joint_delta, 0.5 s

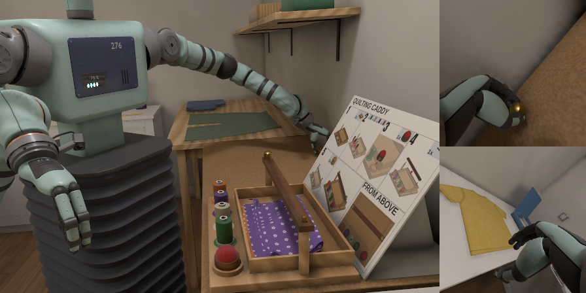R joints 2 22 8 139 42 -108 56, 401 -333 195, 25 -8 -97, 93 -26 26, 45, tips 13 10 105, 18 68 105, 3 68 105. L joints 7 77 -32 71 65 -31 50, 394 650 20, 0 0 -100, -84 -54 0, 15, tips 13 -25 104, 18 -53 105, 4 -53 105. Torso joints 311. Base. Camera 793 -541 424, -56 78 -29, 82 57 -7

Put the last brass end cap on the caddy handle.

Rt500500500m500500500 L410572563753394434650485t502488497i499507498m500504498 B500500500
